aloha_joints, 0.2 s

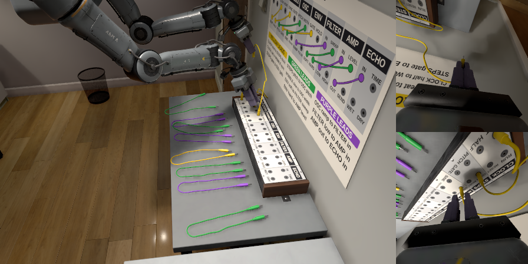R joints 29 -10 -41 55 43 -68 35, 604 -53 110, 41 -23 -88, 57 82 5, 16. L joints 21 -3 -6 84 18 -75 -6, 647 206 210, 50 1 -87, -9 99 -4, 5. Torso joints 669. Base. Camera 340 -974 729, 3 78 -63, 100 -8 -5
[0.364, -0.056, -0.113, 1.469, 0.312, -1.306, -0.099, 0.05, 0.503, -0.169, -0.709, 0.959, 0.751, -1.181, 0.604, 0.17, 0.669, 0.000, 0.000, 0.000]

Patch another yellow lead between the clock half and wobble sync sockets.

[0.364, -0.056, -0.113, 1.469, 0.312, -1.305, -0.099, 0.00, 0.507, -0.132, -0.804, 1.064, 0.857, -1.288, 0.551, 0.17, 0.669, 0.000, 0.000, 0.000]
